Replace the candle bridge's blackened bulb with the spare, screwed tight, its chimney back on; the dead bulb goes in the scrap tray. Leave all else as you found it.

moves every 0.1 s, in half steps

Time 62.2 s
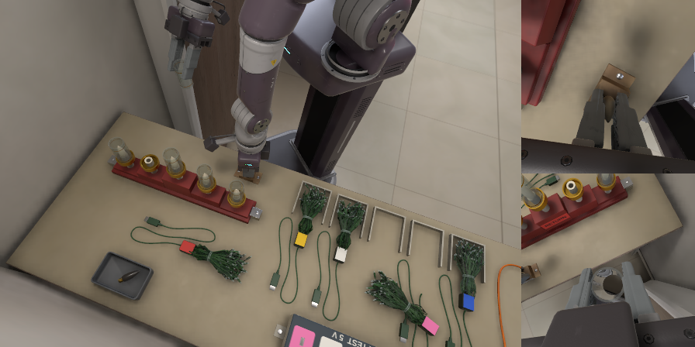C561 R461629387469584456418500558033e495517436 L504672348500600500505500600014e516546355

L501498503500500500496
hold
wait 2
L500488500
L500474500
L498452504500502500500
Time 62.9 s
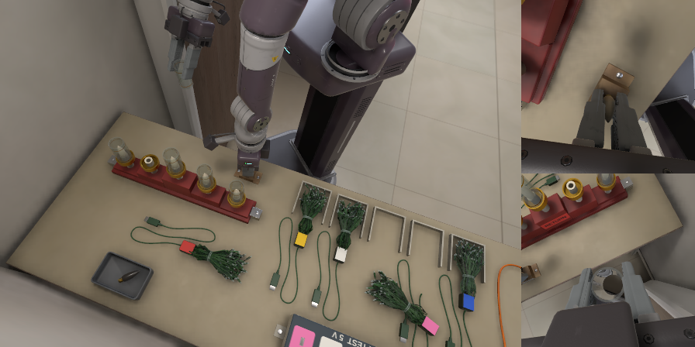C561 R461629387469584456418500558033e495517436 L504670347500600500505500600014e517544355

L494434508500504500500
L479424518500506500500
L461424531500510500500
L439436547500514500500
L421452555501516498500
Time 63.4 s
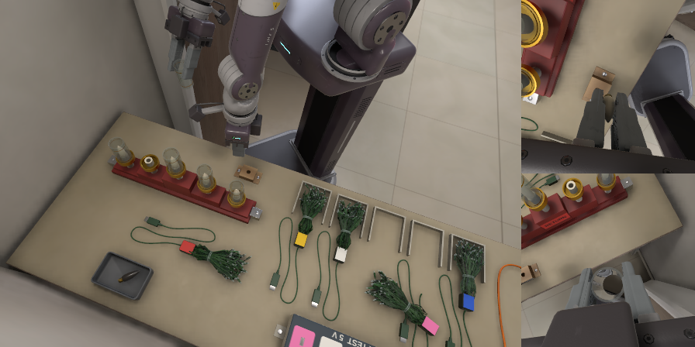C561 R461629387469584456418500558033e495517436 L496652353499600499512501599014e521531365

L405462546
L396466528502500501500
L392470499502490501500
L394474473502482501500
L398476452501478503500
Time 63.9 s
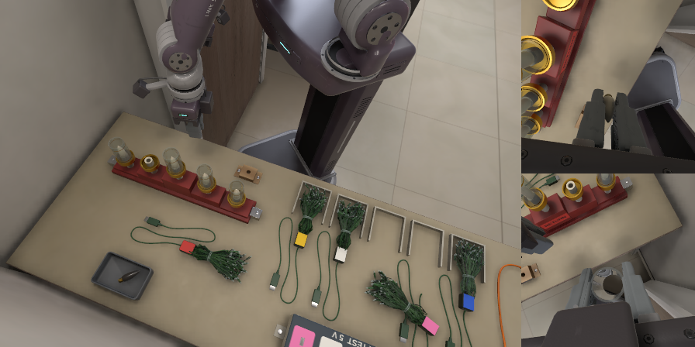C561 R461629387469584456418500558033e496517436 L470644357501600500509500600014e511532368

L402478445499478502500
L410480447499480502500
L419486452499482502500
L440506463499486502500
L460524476499490502500
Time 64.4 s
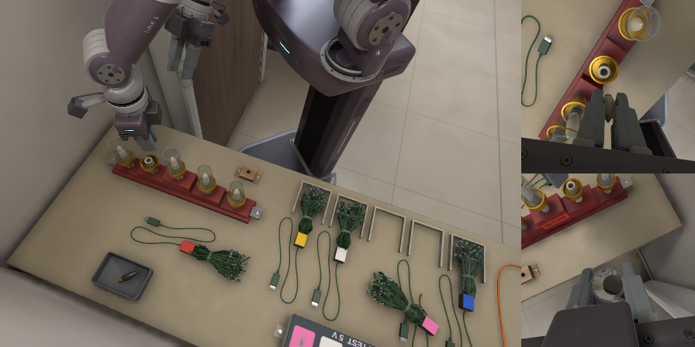C561 R460629387469584456418500558033e496517436 L448641345501600501493499600014e500540361

L480530487
L491526495
L498514499
hold
hold
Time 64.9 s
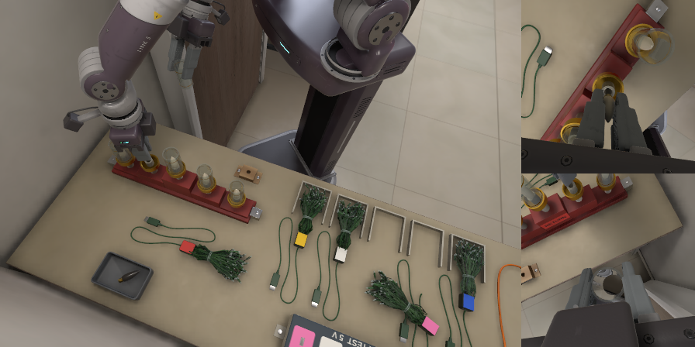C561 R461629387469584456418500558033e496517436 L445646343500600500491500600014e497545360

hold
L504506502
L503514504
L501518503
L502516501
L502514501
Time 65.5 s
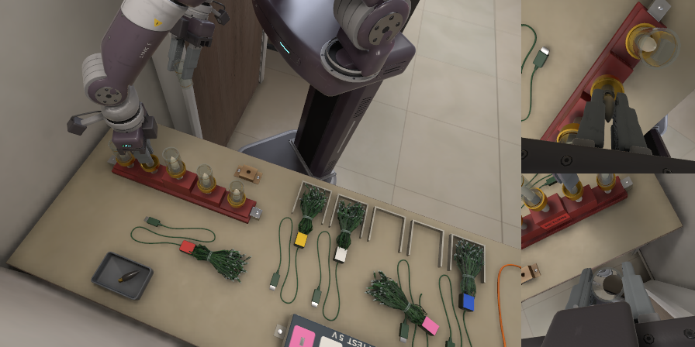C561 R460629387469584456418500558033e496517436 L445650343500600500491500600014e496547359

L502510501499506502500
L504504502500546500500
L501502503500588500500
L501502503498612499500
L501502503498616499500
